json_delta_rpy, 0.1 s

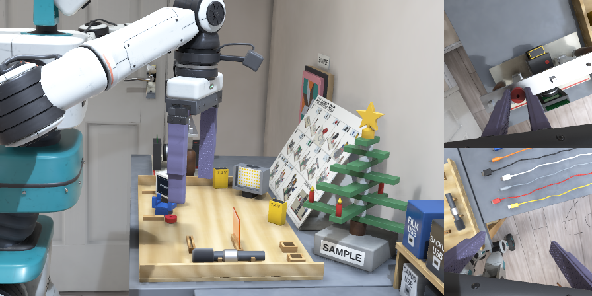R 330 -389 253, 0 0 -100, -42 -91 0, 128. L 424 629 176, 0 0 -100, -28 -96 0, 27. Base. Camera 219 -1315 535, 16 96 -24, 99 -15 5

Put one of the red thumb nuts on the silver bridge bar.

{"left": {"position": {"x": 0.0, "y": 0.0, "z": -2.0}, "grip": 0.11}}
